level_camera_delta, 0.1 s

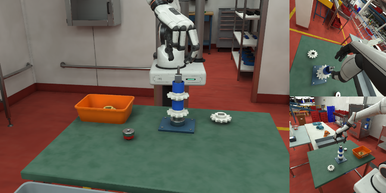R 126 233 1039, -1 100 -1, 74 0 -67, 57, tips 21 27 176, 34 106 178, 8 106 177, -14 57 94, -30 56 85. Base. Camera 517, -1 35 94, 100 2 0

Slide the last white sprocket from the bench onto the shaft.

R525479505501500500523t500486500i500514500m500514500r500500500l500500500 B500500500
